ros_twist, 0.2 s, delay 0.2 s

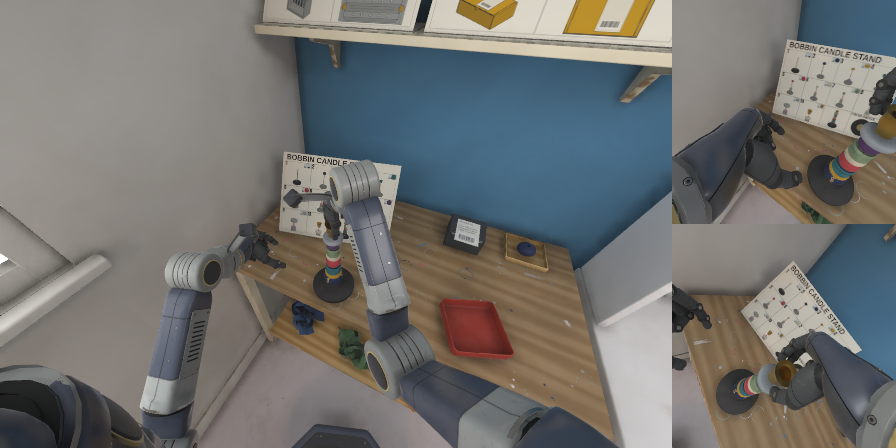R 548 58 265, -1 1 -100, 96 27 -1, 40, tips 15 19 125, 24 74 125, 6 74 125, -10 40 64, -22 40 58. L 505 201 198, 30 -57 -77, -88 -48 0, 44, tips 15 -6 125, 15 -87 125, 6 -43 75, -10 -40 66, -21 -39 60. Base. Camera 115 9 705, 71 7 -70, 10 -100 0

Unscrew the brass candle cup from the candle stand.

right_twist: {linear: {x: -0.001, y: -0.005, z: 0.001}, angular: {x: -0.03, y: -0.02, z: -1.82}}
right_gripper: {position: 0.031}
right_thumb: {thumb_x: -0.003, thumb_y: 0.027, thumb_z: -0.003}
right_index: {index_x: 0.000, index_y: -0.015, index_z: -0.002}
right_middle: {middle_x: 0.000, middle_y: -0.013, middle_z: -0.002}
right_ring: {ring_x: 0.000, ring_y: 0.000, ring_z: 0.000}
right_little: {little_x: 0.000, little_y: 0.000, little_z: 0.000}
left_twist: {linear: {x: 0.000, y: 0.002, z: -0.001}, angular: {x: 0.00, y: 0.00, z: 0.00}}
left_gripper: {position: 0.044}
left_thumb: {thumb_x: 0.000, thumb_y: 0.000, thumb_z: 0.000}
left_index: {index_x: 0.000, index_y: 0.000, index_z: 0.000}
left_middle: {middle_x: 0.000, middle_y: 0.000, middle_z: 0.000}
left_ring: {ring_x: 0.000, ring_y: 0.000, ring_z: 0.000}
left_little: {little_x: 0.000, little_y: 0.000, little_z: 0.000}
cmd_vel: {linear: {x: 0.000, y: 0.000}, angular: {z: 0.00}}
